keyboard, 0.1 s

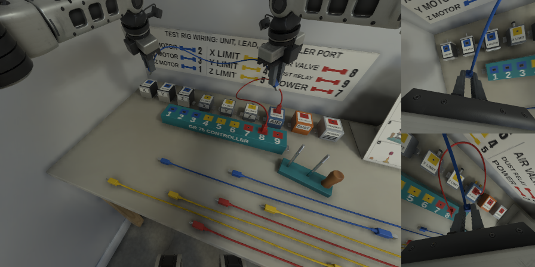R 232 263 463, 22 97 12, 83 -25 49, 14. L -175 260 549, -3 94 33, 69 26 -68, 14. Base. Head 0 48. Camera 461, 0 74 67, 100 0 0

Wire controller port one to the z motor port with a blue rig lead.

R> a12 w9 i2 e3 j1 x14 L> d13 w6 i2 q2 l3 x14
